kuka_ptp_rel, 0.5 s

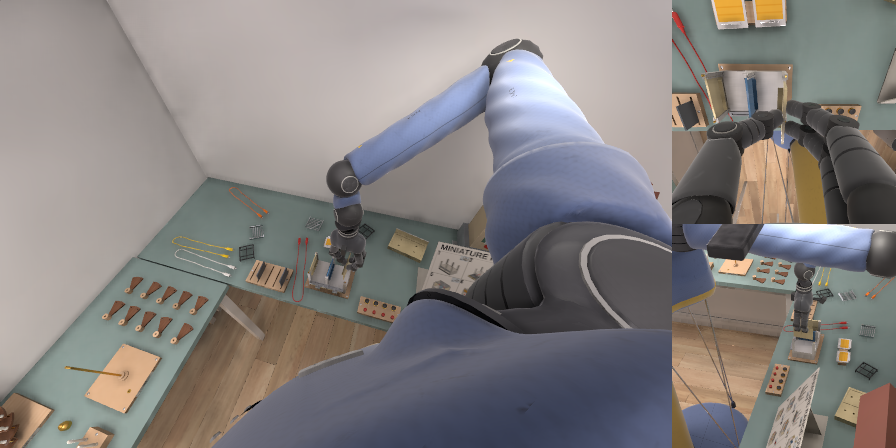R joints 91 52 -124 135 -66 -20 -54, 457 -275 184, -3 -1 -100, -74 -67 3, 0, tips 0 -11 176, 15 10 178, -15 10 178. Torso joints 927. Base. Camera 122 -44 935, 53 -29 -79, -49 -87 0

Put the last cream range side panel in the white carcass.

PTP_REL {A1 -1.06, A2 0.73, A3 0.74, A4 -0.16, A5 -0.25, A6 -0.42, A7 -2.51}
